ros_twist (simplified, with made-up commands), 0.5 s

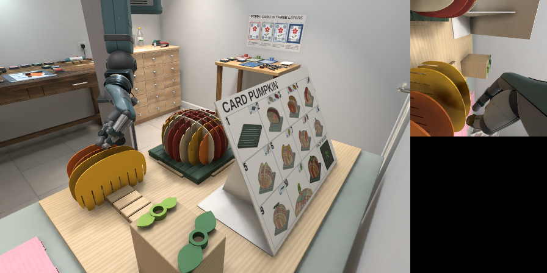R -40 -656 983, -57 -50 -65, 58 -81 11, 3, tips 15 34 124, 16 59 126, 7 44 74. Base. Camera 78 -1151 1246, 20 86 -47, 97 -23 1

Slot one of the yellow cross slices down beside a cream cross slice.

twist: {linear: {x: 0.000, y: -0.003, z: -0.038}, angular: {x: 0.00, y: 0.00, z: 0.00}}
gripper: {position: 0.003}
thumb: {thumb_x: 0.000, thumb_y: 0.000, thumb_z: 0.000}
index: {index_x: 0.000, index_y: 0.000, index_z: 0.000}
middle: {middle_x: 0.000, middle_y: 0.000, middle_z: 0.000}
cmd_vel: {linear: {x: 0.000, y: 0.000}, angular: {z: 0.000}}
